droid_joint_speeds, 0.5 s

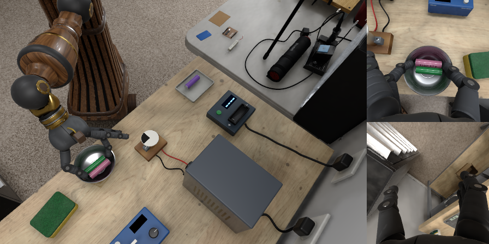R joints 54 0 62 0 -115 -90, 700 -237 154, 0 0 -100, 0 100 0, 126, tips 0 -75 145, 23 74 147, 0 74 147, -23 74 147. L joints 36 -11 66 -38 -77 140, 739 237 49, 43 44 -79, 71 -70 0, 63, tips 0 42 145, 23 -102 130, 0 -39 147, -23 -102 129. Torso joints 846. Camera 973 423 706, -47 7 -88, 6 100 6

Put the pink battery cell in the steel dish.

[0.00, 0.00, 0.01, 0.00, 0.00, 0.00, 0.00, 0.000, 0.000, 0.000, 0.000, 0.000, 0.000, 0.000, 0.000, 0.000, 0.000, 0.000, 0.000, -0.04, 0.02, 0.23, 0.07, -0.13, -0.20, 0.64, 0.000, -0.026, -0.032, 0.000, 0.000, 0.000, 0.000, 0.031, -0.032, 0.000, 0.000, 0.000, 0.000]
